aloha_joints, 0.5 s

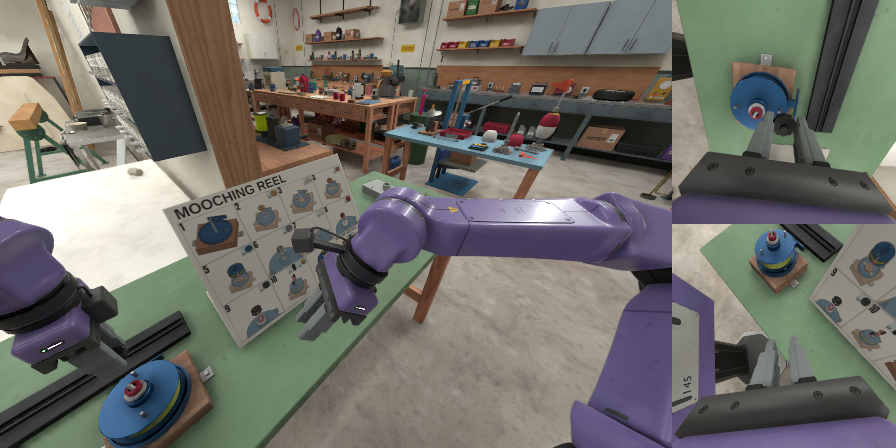R joints 140 53 70 130 122 65 -41, 333 -27 162, -1 58 -81, 100 1 0, 18. L joints 152 69 55 125 77 122 126, 371 268 138, 1 0 -100, 89 45 1, 30. Torso joints 612. Base. Camera 135 -21 495, 79 -20 -58, -25 -97 0
[2.648, 1.213, 0.965, 2.180, 1.343, 2.132, 2.200, 0.32, 2.437, 0.917, 1.229, 2.264, 2.126, 1.129, -0.719, 0.19, 0.612, 0.000, 0.000, 0.000]

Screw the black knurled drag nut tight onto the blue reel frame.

[2.657, 1.212, 1.033, 2.292, 1.416, 2.132, 2.485, 0.23, 2.438, 0.916, 1.229, 2.264, 2.125, 1.128, -0.717, 0.19, 0.612, 0.000, 0.000, 0.000]
